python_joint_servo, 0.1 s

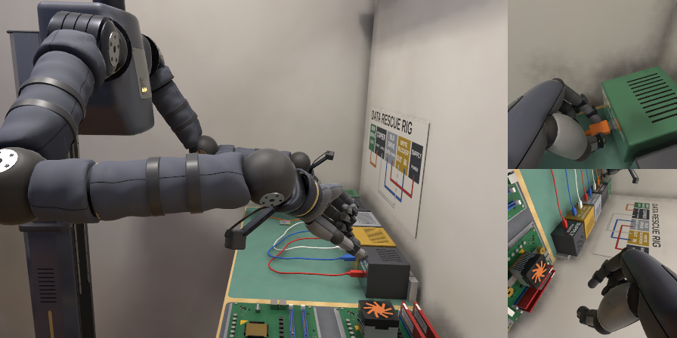R joints -5 55 6 99 97 -48 -114, 534 -402 212, 78 -7 -63, 9 100 0, 16, tips 15 25 125, 15 69 126, 7 43 74, -10 40 66, -22 39 60. L joints 28 11 -13 61 -27 -68 112, 658 352 43, 47 -3 -88, -5 -100 0, 5, tips 15 -31 124, 20 -58 126, 6 -45 62, -10 -43 55, -22 -42 51. Torso joints 819. Base. Camera 341 -974 466, 5 97 -22, 100 -4 2
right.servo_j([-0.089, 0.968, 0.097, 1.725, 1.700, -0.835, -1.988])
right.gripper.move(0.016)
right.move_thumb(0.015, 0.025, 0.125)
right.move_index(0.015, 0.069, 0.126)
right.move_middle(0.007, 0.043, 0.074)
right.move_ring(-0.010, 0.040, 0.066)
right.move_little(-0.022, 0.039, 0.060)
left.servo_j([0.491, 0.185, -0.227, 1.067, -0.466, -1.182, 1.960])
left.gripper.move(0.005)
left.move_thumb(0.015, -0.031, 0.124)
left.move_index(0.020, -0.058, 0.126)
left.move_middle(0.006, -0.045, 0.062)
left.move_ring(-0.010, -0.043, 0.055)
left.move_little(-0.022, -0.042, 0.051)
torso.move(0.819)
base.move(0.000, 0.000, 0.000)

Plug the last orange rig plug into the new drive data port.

right.servo_j([-0.086, 0.967, 0.095, 1.720, 1.702, -0.837, -1.992])
right.gripper.move(0.017)
right.move_thumb(0.015, 0.024, 0.125)
right.move_middle(0.006, 0.043, 0.073)
right.move_ring(-0.010, 0.041, 0.065)
right.move_little(-0.021, 0.039, 0.060)
left.servo_j([0.497, 0.182, -0.229, 1.059, -0.468, -1.178, 1.963])
left.gripper.move(0.000)
left.move_thumb(0.020, -0.058, 0.114)
left.move_index(0.021, -0.031, 0.113)
left.move_ring(-0.011, -0.043, 0.056)
left.move_little(-0.021, -0.042, 0.051)
